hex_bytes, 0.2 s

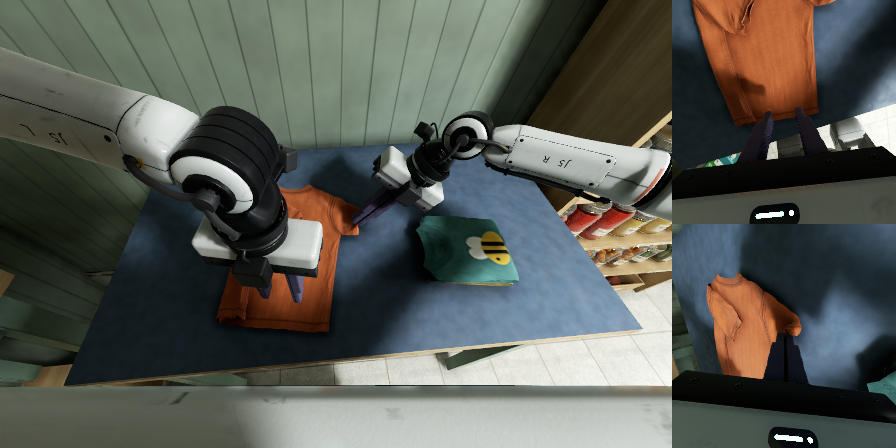R 51 449 337, -55 83 4, 82 55 -17, 2. L -84 389 150, -2 100 0, 99 2 -12, 39. Base. Head 0 54. Camera 480, 0 81 58, 100 0 0

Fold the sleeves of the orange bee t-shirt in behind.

800800800800800800FFB8099448557C37F8801AB4800800800800800
